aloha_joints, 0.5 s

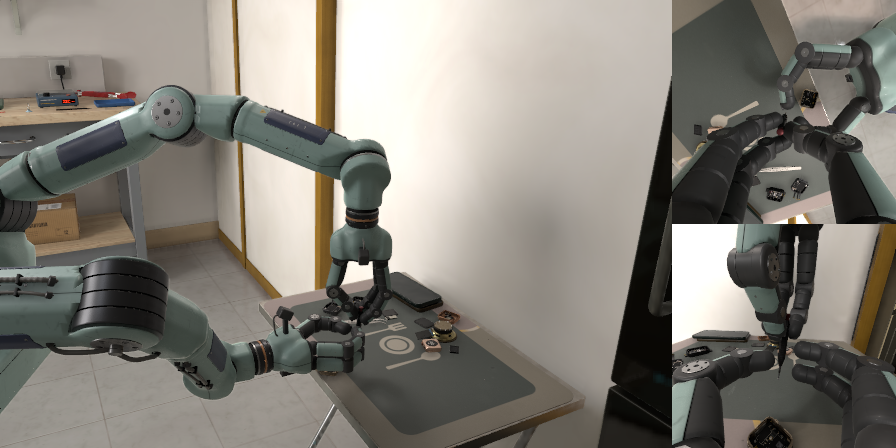R joints 3 80 24 99 5 -83 73, 755 134 78, 89 46 0, 46 -89 0, 21, tips 0 -22 159, 15 21 160, -15 21 160. L joints -9 61 1 51 -47 87 -5, 762 147 121, 0 0 -100, -100 -8 0, 0, tips 0 9 175, 15 -11 178, -15 0 175. Torso joints 247. Camera 708 -881 668, 1 94 -34, 100 0 2
[-0.149, 1.057, 0.012, 0.891, -0.815, 1.516, -0.082, 0.00, 0.000, 0.009, 0.175, 0.015, -0.011, 0.178, -0.015, 0.000, 0.175, 0.046, 1.391, 0.427, 1.733, 0.093, -1.454, 1.282, 0.13, 0.000, -0.022, 0.159, 0.015, 0.021, 0.160, -0.015, 0.021, 0.160, 0.247]

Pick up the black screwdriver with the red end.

[-0.149, 1.058, 0.012, 0.891, -0.815, 1.514, -0.082, 0.00, 0.000, -0.011, 0.164, 0.015, 0.012, 0.167, -0.015, 0.012, 0.169, 0.083, 1.373, 0.431, 1.849, 0.121, -1.559, 1.291, 0.13, 0.000, -0.022, 0.159, 0.015, 0.021, 0.160, -0.015, 0.021, 0.160, 0.248]
